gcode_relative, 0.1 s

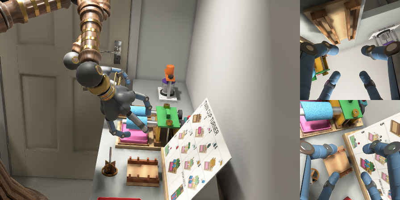R 676 -248 210, 58 33 -75, 51 -86 2, 84, tips 0 -52 179, 52 0 179, 0 52 179, -52 0 179. L 608 199 129, 82 19 -54, -40 86 -31, 76, tips 0 48 178, 48 0 178, 0 -48 178, -47 0 179. Base. Camera 635 -1332 826, 7 90 -43, 100 -3 9

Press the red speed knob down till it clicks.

M2
